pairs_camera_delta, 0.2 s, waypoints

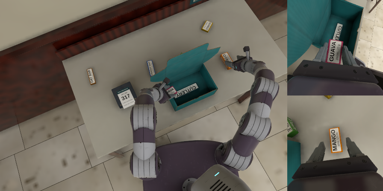R 530 -208 1381, -21 -32 92, 91 -40 7, 69. L 143 -20 1261, 58 -10 81, 53 80 -28, 47. Base. Camera 2119, -6 -31 -95

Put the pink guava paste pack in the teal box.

R: position x=+0 y=+0 z=+0 | L: position x=+49 y=-27 z=+5 rotation rx=+0.4 ry=+1.2 rz=+2.7 grip=-2 | base forward=+0 left=+0 turn_left=+0.0
